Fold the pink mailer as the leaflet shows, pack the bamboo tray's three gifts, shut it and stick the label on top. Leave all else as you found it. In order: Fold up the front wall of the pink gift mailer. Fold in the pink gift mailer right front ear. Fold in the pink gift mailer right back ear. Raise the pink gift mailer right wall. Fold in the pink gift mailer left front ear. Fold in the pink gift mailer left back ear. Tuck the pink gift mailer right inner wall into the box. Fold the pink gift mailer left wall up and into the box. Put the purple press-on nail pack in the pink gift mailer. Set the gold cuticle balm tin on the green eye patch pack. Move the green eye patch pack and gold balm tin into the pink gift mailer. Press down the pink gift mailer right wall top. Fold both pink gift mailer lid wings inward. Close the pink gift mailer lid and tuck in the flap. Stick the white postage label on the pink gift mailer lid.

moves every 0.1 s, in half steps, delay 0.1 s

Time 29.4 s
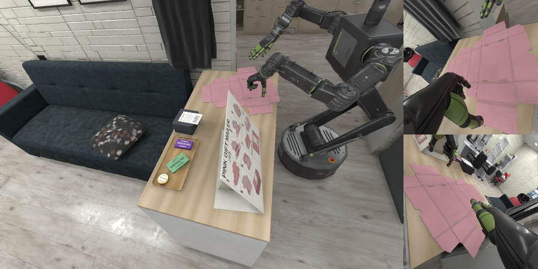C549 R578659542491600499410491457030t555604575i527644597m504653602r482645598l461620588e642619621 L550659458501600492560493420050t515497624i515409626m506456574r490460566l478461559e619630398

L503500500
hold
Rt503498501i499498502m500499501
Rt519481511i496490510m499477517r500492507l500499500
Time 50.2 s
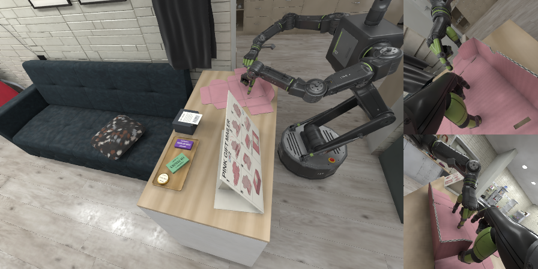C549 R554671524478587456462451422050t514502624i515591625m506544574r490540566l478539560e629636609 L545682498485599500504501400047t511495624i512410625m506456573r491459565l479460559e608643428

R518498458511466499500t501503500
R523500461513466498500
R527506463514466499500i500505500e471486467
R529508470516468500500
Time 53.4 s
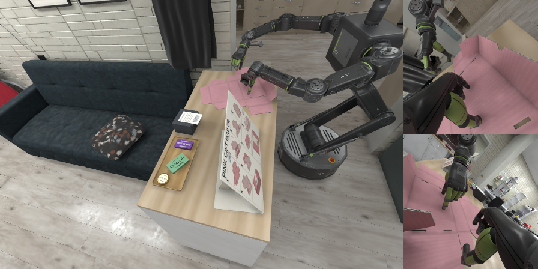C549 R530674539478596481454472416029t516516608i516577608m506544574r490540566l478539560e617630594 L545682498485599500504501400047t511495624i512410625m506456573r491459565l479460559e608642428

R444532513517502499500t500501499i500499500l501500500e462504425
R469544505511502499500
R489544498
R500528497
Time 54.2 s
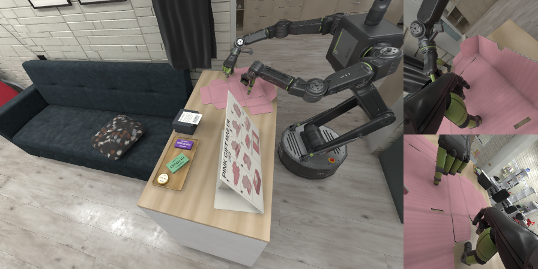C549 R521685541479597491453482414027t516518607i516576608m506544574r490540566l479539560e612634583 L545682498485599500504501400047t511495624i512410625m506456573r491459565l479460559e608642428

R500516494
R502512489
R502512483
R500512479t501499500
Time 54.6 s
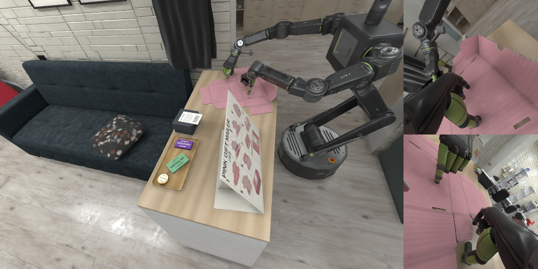C549 R521687540478597491453482414027t515518606i516576608m506544574r490540566l479539560e612635582 L545682498484599500504501400047t511495624i512410625m506456573r491459565l479460559e608642428

R501512477
R503512479t502500500
Rt504501500
hold
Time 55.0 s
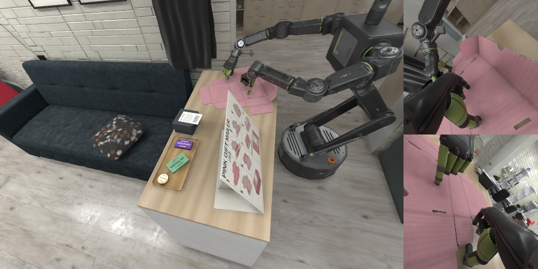C549 R521687539478597492452482414029t513516607i516576608m506544574r490540566l479539560e612635582 L545682498484599500504501400048t511496624i512411625m506456573r491459565l479460559e608642428

Rt506502500
Rt506503499
Rt507503499
hold
Rt507503499
R501512480t507503499
R500506482
R502498483496498499500t508503499
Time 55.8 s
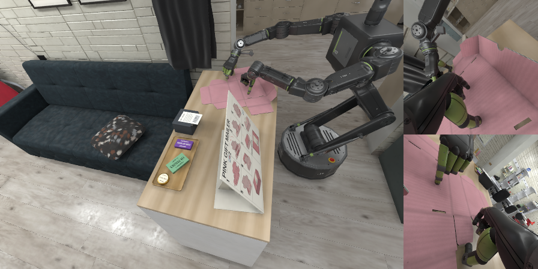C549 R521687539478597492453483414028t514517607i516576608m506544574r490540566l479539560e611635582 L545682498484599500504501400048t511496624i512411625m506456573r491459565l479460559e608642427

R503486481493498502500t508504498
R504476480490498505500
R505462476486498507500
R506456468483498507500
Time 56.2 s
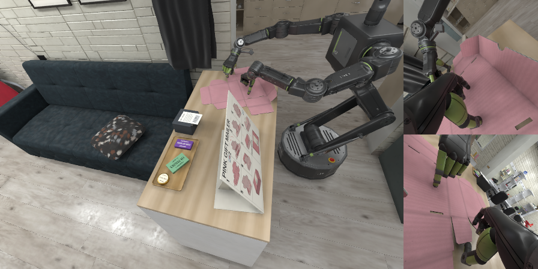C549 R520683539476596488455478414027t516518607i516576608m506544574r490540566l479539560e612635584 L545682498485599501504501400048t513497624i513412625m506456573r491459565l479460559e608642427

R506456463482498508500e507492519
R502458473484498510500t499499500
R500462500489500506500t495497501
R497474524497500500500t495497501
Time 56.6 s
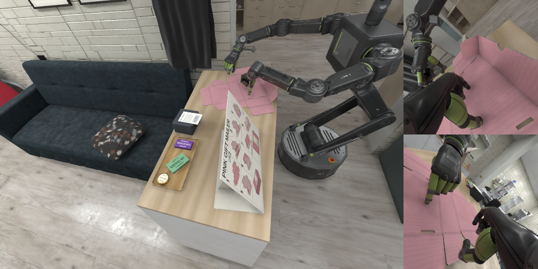C549 R522674531471592476458465416025t521520605i516576608m506544574r490540566l479539560e614633587 L545682497485599501504501400049t513498624i513412625m506456573r491459565l479460559e608642427

R493508542508502494500t496498501
R493546542513502491500
R496566526512502492500t499500500
R498562506510502495500
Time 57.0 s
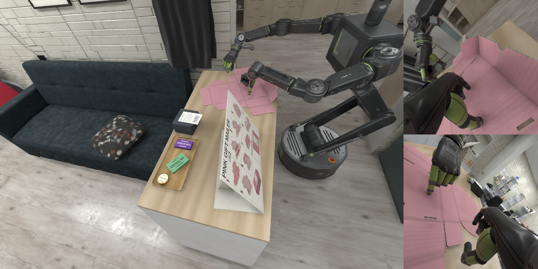C549 R521680540475595483455472415027t516517607i516576608m506544574r490540566l479539560e613635587 L545682497485599501504501400049t514499624i513413625m506456573r491459565l479460559e608643427

R500534476
R502504454
R503476450e495480493
R502458454e492466493
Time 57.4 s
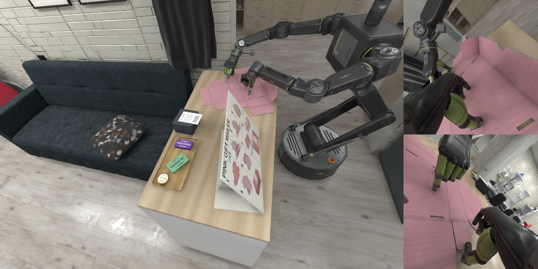C549 R521682533475596485455475415027t516518606i516576608m506544574r490540566l479539560e612635584 L545682497485599501504501400049t514499624i513413625m506456573r491459565l479460559e608642427

R503456450
R506468444
R504482440
R504498437
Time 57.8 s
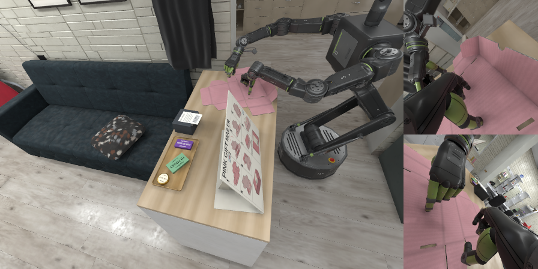C549 R522675523475596485454475415027t516518606i516576608m506544574r490540566l479539560e611630582 L545682497485599501504501400049t514499624i513413625m506456573r491459565l479460559e608643427

R503518439
R503532444
R503542460
R501540474e496514480
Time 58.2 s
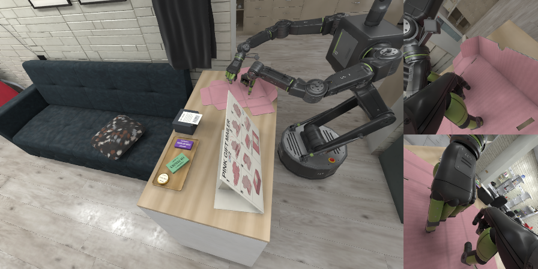C549 R524681509475596485454475415027t516518606i516576608m506544574r490540566l479539560e609632575 L545682497485599501504501400049t514499624i513413625m506456573r491459565l479460559e608643427

R500526487
R498504499
R498480514
R497460531
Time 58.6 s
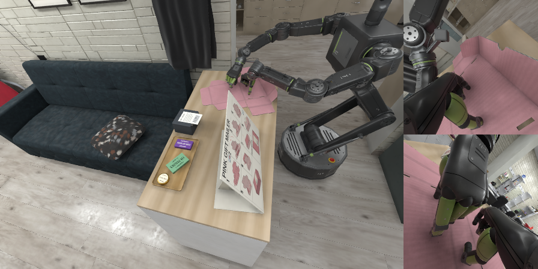C549 R524684508475596485455475415027t516518606i516576608m506544574r490540566l479539560e609633573 L545682497485599501504501400049t514499624i513413625m506456573r491459565l479460559e608642427

R496456544
R495468551
R493480557
R494492556
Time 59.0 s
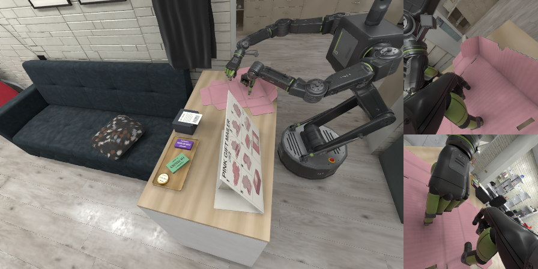C549 R523675517475596485455475415027t516518606i516576608m506544574r490540566l479539560e610629579 L545682497485599501504501400049t514499624i513413625m506456573r491459565l479460559e608642427

R495500536
R497500513
hold
hold
R500500500
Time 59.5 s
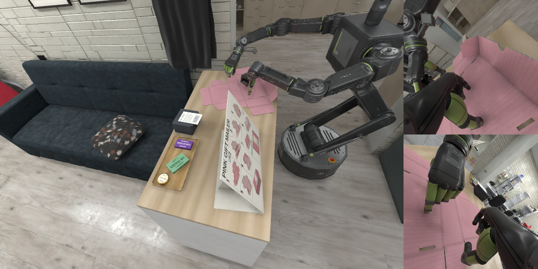C549 R522675523475596485455475415027t516518606i516576608m506544574r490540566l479539560e611630582 L545682497485599501504501400049t514499624i513413625m506456573r491459565l479460559e608642427

R499500507
R492504543504498498500
R487510579508498494500e498498499
R486520578508500494500e500502494
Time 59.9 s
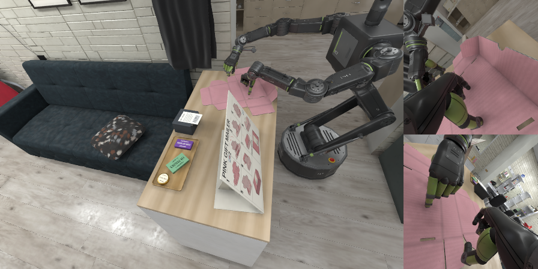C549 R521676533477597488455478413027t516518606i516576608m506544574r490540566l479539560e611630582 L545682497485599501504501400049t514499624i513413625m506456573r491459565l479460559e608642427

R490530552505500497500e499512492
R496542523e495518490
R498546506
R500540497
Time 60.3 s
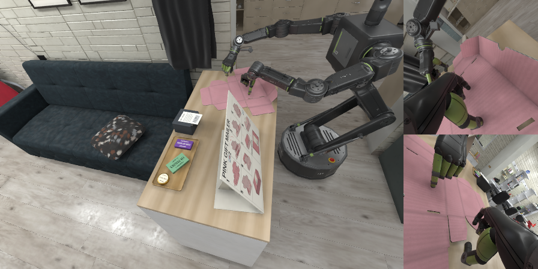C549 R520683540479597490455481413027t516518606i516576608m506544574r490540566l479539560e611632581 L545682497485599501504502400049t514499624i513413625m506456573r491459565l479460559e608642427

R500530494
R499516489
R500510484
R501510480
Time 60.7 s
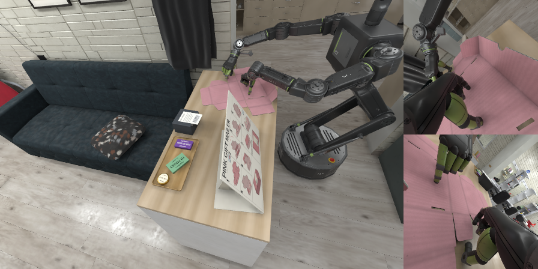C549 R520687538478597490454481413027t515518606i516576608m506544574r490540566l479539560e611635580 L545682497485599501504501400049t513499624i513413625m506456573r491459565l479460559e608643427

R501510480
Rt502499501
Rt504500500
hold
Rt505500500
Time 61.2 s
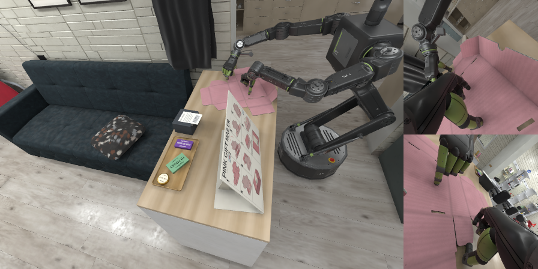C549 R520687537478597491454482413028t514517607i516576608m506544574r490540566l479539560e611635579 L545682497485599501504502400049t513499624i513414625m506456573r491459565l479460559e608643427

hold
Rt505501500
Rt506501500
hold
R500510487t506501500
R502506483t506501500
R501498480
R503488481496498502500t507502499
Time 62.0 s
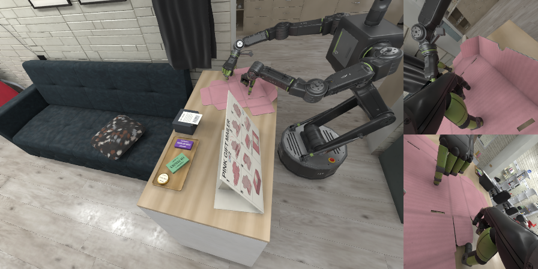C549 R520687537478597491454482413028t514516607i516576608m506544574r490540566l479539560e610635579 L545682497485599501504502400050t514500624i513414625m506456573r491459565l479460559e608643427

R503478481490498505500
R504466477486498507500
R506460471483498507500t507503498
R507458464482496508500
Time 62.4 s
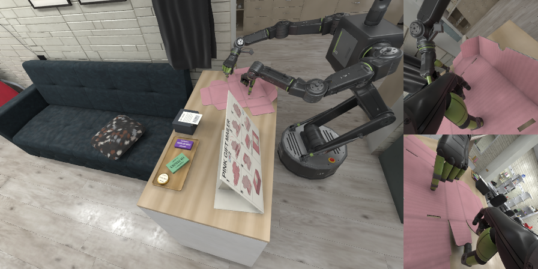C549 R520681536475595484457474414028t515516607i516576608m506544574r490540566l479539560e612635582 L545682498485599501504502400050t514500624i513414625m506456573r491459565l479460559e608643427

R507460461482496508500t507503498
R503468481
R498482511
R494508537507504495500t501499500
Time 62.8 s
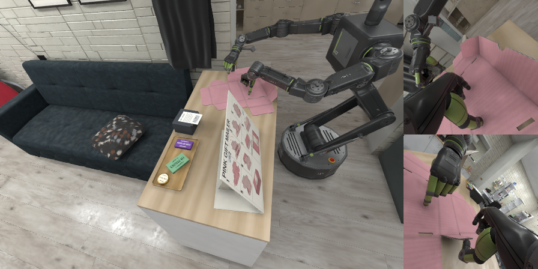C549 R521673532471592475460465415025t522520605i516576608m506544574r490540566l479539560e613634586 L545682497485599501504501400049t514498624i513413625m506456573r491459565l479460559e608642427

R493540542515504492500t498499501e496498489
R493558526512502492500t495498501e494506479
R497556503508502494500t494498501
R503534476
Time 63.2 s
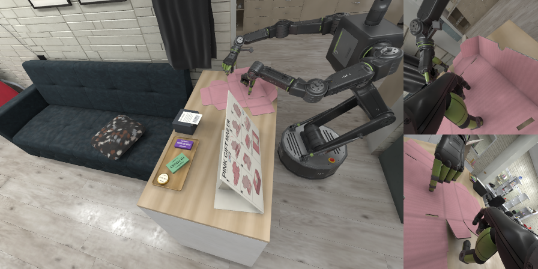C549 R520682538475595483457473414026t519518606i516576608m506544574r490540566l479539560e612634584 L545682497485599501504501400049t514499624i513413625m506456573r491459565l479460559e608642427

R503502457
R504472453
R504456456
R504458453
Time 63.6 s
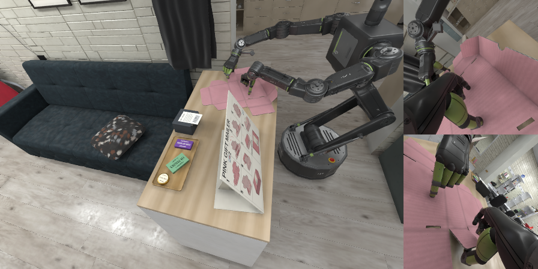C549 R521680530476596484456475414028t516517607i516576608m506544574r490540566l479539560e611634581 L545682497485599501504501400049t514499624i513413625m506456573r491459565l479460559e608642427

R505468446
R505484439
R505498436e493488475
R504518440e491498471
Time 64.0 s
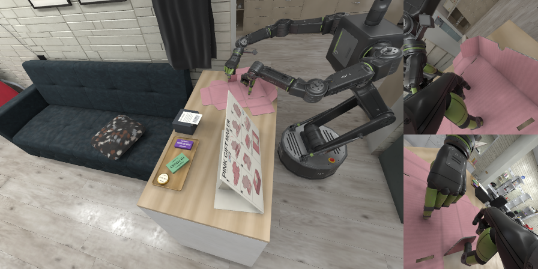C549 R522675517476596484456475414028t516517607i516576608m506544574r490540566l479539560e610630579 L545682497485599501504502400049t514499624i513413625m506456573r491459565l479460559e608642427

R505532449e494512474
R504542461e497520479
R501540474e496520480
R500526487
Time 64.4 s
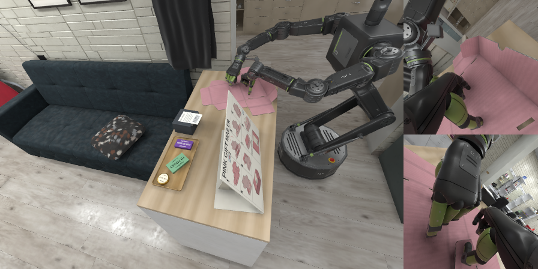C549 R524682507476596484456475414028t516517607i516576608m506544574r490540566l479539560e608632573 L545682497485599501504501400049t514499624i513413625m506456573r491459565l479460559e608642427

R500504500t501501500
R497482516
R494462532
R493458544
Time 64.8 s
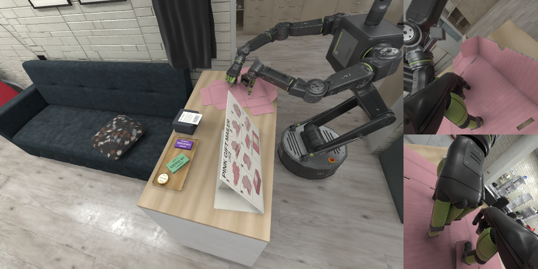C549 R523679509476596485456475414027t517518606i516576608m506544574r490540566l479539560e609631574 L545682497485599501504501400049t514499624i513413625m506456573r491459565l479460559e608643427

R495468551
R493480557t500499500
R494492556
R495498536
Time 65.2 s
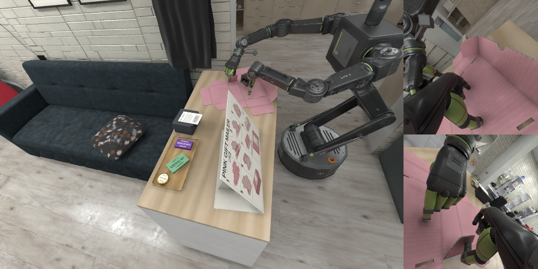C549 R522675521476596484456475414027t517518607i516576608m506544574r490540566l479539560e610630579 L545682497485599501504501400049t514499624i513413625m506456573r491459565l479460559e608643427

R497500513t499500500
hold
hold
R527478534499498502500e518482553
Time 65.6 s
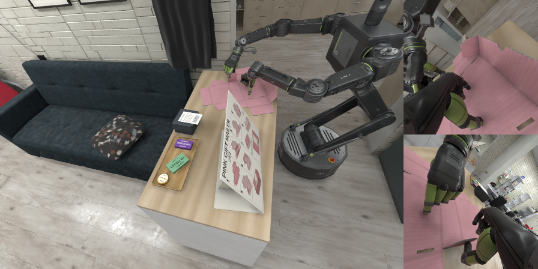C549 R522675522476596484456475414027t516518607i516576608m506544574r490540566l479539560e610630580 L545682497485599501504501400049t514499624i513413625m506456573r491459565l479460559e608643427

R555458568496496502500e541474599
R565464593494494500500e556484607
R562480599493494499500e559500594
R558486601493494499500e563506583
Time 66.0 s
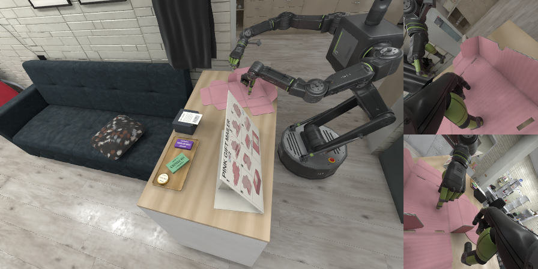C549 R533668537475595481459472413027t516518607i516576608m506544574r490540566l479539560e618627596 L545682497485599501504501400049t514499624i513413625m506456573r491459565l479460559e608642427

R554492600
R541506593494496500500
R527526582493496502500
R512548547490498502500
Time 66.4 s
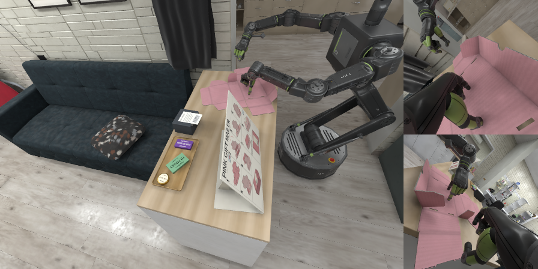C549 R543669560475593475462467413027t516518607i516576608m506544574r490540566l479539560e633631614 L545682497485599501504501400049t513499624i513413625m506456573r491459565l479460559e608642427

R504564514489498504500
R498572499488498505500e505546497
R498570496489498506500e502542494
R499560489493500505500e502532494
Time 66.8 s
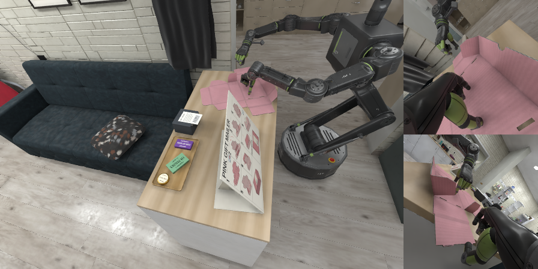C549 R544682561472590467465459416027t516518607i516576608m506544574r490540566l479539560e635638614 L545682497485599501504502400049t513499624i513414625m506456573r491459565l479460559e608642427

R500544479497500500500
R502518470501500498500
R500494466505500497500
R499472473510502495500
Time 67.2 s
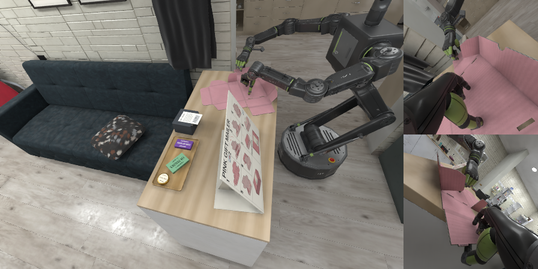C549 R545688556472590467465458416027t516518607i516576608m506544574r490540566l479539560e634642613 L545682497485599501504502400049t513499624i513414625m506456573r491459565l479460559e608643427

R500454479511502494500
R500446482508500497500
R503446476500498500500t501500500
R504444471492496503500
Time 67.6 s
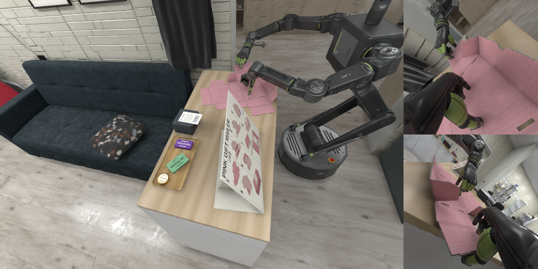C549 R545679552474592472464464414028t515517607i516576608m506544574r490540566l479539560e633637613 L545682497485599501504502400049t514499624i513414625m506456573r491459565l479460559e608643427

R505442467483492507500e503494503
R506442460481488510500e498498499
R508444451481486510500
R510452443483484507500t501501499
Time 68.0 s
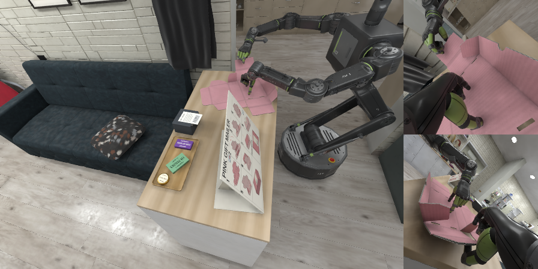C549 R546666544471587459472452417028t516517607i516576608m506544574r490540566l479539560e633635613 L545682497485599501504502400049t514499624i513414625m506456573r491459565l479460559e608642427

R510460437485484505500
R508470433486484504500
R509478428489484504500
R509490428492484503500
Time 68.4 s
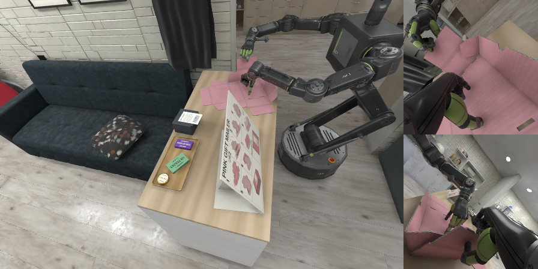C549 R549658530474580447484442420028t516517606i516576608m506544575r490540566l479539560e629637610 L545682497485599501504502400049t514499624i513414625m506456573r491459565l479460559e608642427

R508498438493484502500
R502502491496490502500
R495504546497496500500m500498498e507522504
R491512574498498499500t501502499e515524510
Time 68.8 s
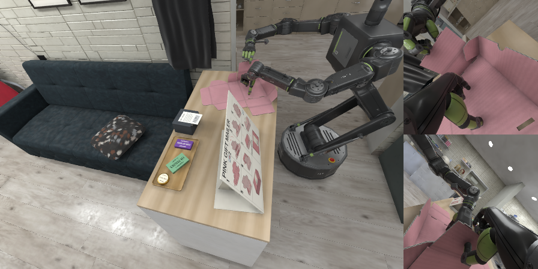C549 R551656523477578441493438421028t516517606i516576608m506545575r490540566l479539560e625640604 L545682497485599501504501400049t514499624i513413625m506456573r491459565l479460559e608642427

R491520577501496498500e511512509
R490528573m499499499
R489532570t500499500
R491532569501500498500m500500501e506518500
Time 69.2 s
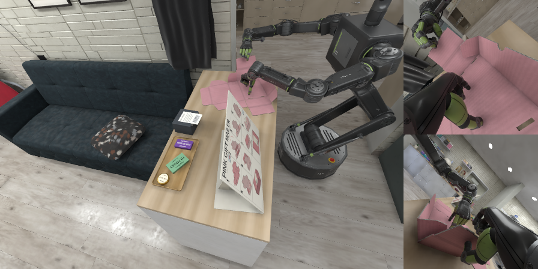C549 R549661539479578441495439421026t517519606i516576608m506543573r490540566l479539560e628643606 L545682497485599501504502400049t513499624i513413625m506456573r491459565l479460559e608643427

R491522572503500500500t499499501
R490506573506500500500m501501501
R491490572507500498500
R495488543
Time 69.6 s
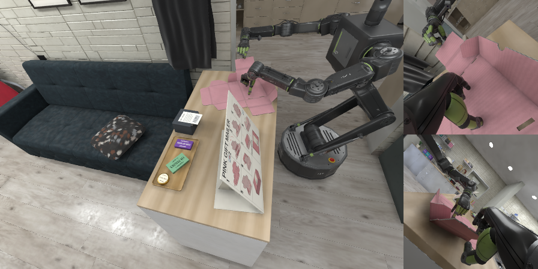C549 R547664557479579443495441420027t516518607i516576608m506544574r490540566l479539560e628644606 L545682497485599501504502400049t513499624i513414625m506456573r491459565l479460559e608643427

R497496513
hold
hold
hold
Rt501498503i499503505
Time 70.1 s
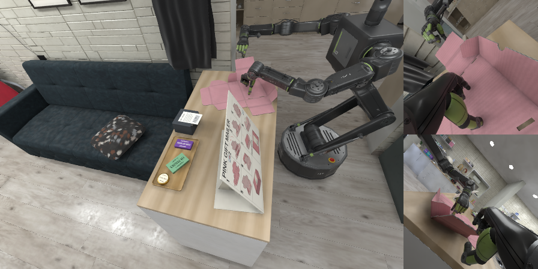C549 R547663559479580443494441419027t516518607i516576608m507544574r490540566l479539560e628643606 L545682497485599501504502400049t513499624i513414625m506456573r491459565l479460559e608643427

Rt501491512i498512514
Rt501480516i499522515
Rt498474512i500524509
Rt499481505i501515502
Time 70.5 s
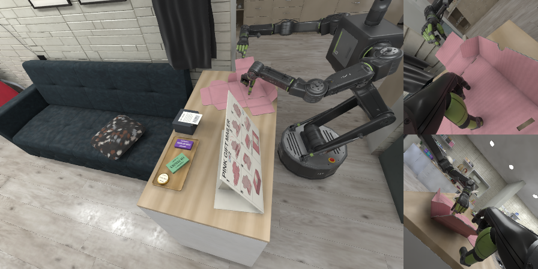C549 R547663559479580444494441419051t517503622i514595623m507544574r490540566l479539560e628643606 L545682497485599501504502400049t513499624i513414625m506456573r491459565l479460559e608643427

Rt499490500
Rt500497499i501501500
hold
R501496496501502498500t499507501i500494501 L504534495
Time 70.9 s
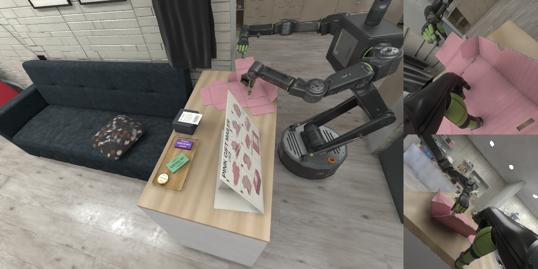C549 R547663559479580444494441419071t516488623i515605624m507544574r490540566l479539560e628643606 L545682497485599501504502400049t513499624i513414625m506456573r491459565l479460559e608643427

R518472473507506498500t499515501i499488501 L504506495i502496501
R536446449514508496500i500487501 L504472493t501499500i502495500m500500501r500500501
R550434433518512494500t500505502i500496501m500500499l500500499e531458540 L510438488498494499500t501501500i502496500l500501501
R555434421518514494500t500494499i500499500m499500500e522450530 L522414477506488502500
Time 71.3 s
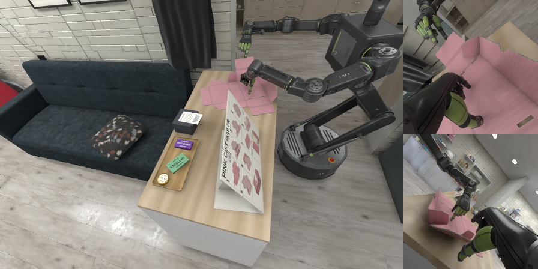C549 R552655550479586453487450415050t515503626i515592626m507544574r490540566l479539560e634638614 L546676496487599499505500400050t515498624i515409625m506456574r491459566l479461559e608639426

R547450406518514494500t500497499 L539432452517476504500i500499500
R530474391522514493500t501507501i501488500m500500499r500500499l500500499 L555458431529464506500
R513500384522514493500t501522502i502477500m501500497r500500497l500500497 L564482417533458505500e579528362
R500518387519514493500t500499499i500501500m501500500r500500501l500500501 L565490416536458505500e596524371
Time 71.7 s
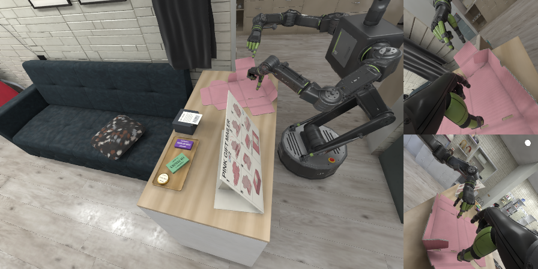C549 R559648532478592468477463410047t515502626i515585626m506544574r490540565l479539559e633631614 L554666486481598511525515404051t515498624i515408625m506456574r491459566l479461560e614641409

R496528391519514493500i499510499m500500501 L568490421536458505500
R497530394519514493500t500489497r500500502 L568492424534458503500
R493542407522516493500t500498498e446464422 L567492426533458505500
R486558427525518493500t500501500i500501500 L567490426533458505500
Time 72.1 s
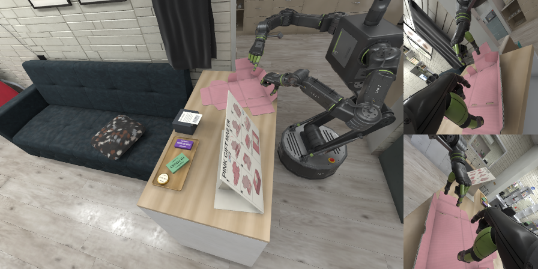C549 R558657507482598488464482408051t515501624i515590625m506544574r490540566l479539560e618621596 L570664467469590530555543428052t515498624i515408625m506456574r491459566l479461560e645644378

R480568480525518493500t500502500 L548492451524472503500
R477574539522516493500
R479574561515512495500 L500500506
R484568552510508498500
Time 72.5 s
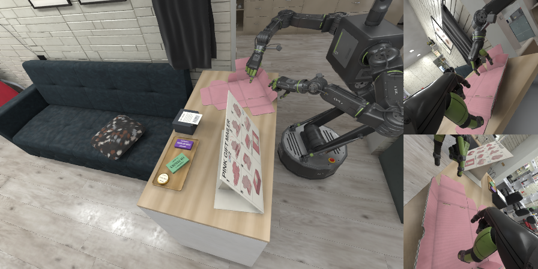C549 R553673510486599506453499412049t515503624i515590625m506544574r490540566l479539560e615622590 L576663460464586535562551440052t515498624i515408625m506456574r491459566l479461560e656642372

R495560527506504500500
R502552507e498518499
R503542500
R503534503
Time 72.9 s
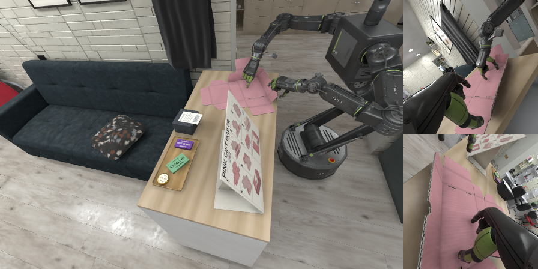C549 R552683513486599508452500412049t515502624i515588625m506544574r490540566l479539560e615626591 L576662460464586535562550440052t515498624i515408625m506456574r491459566l479461560e657641372

R503536505
R502536507t501502501i501503500
Rt502502501i502504500
Ri502505500
Rt502503501
Ri502506500
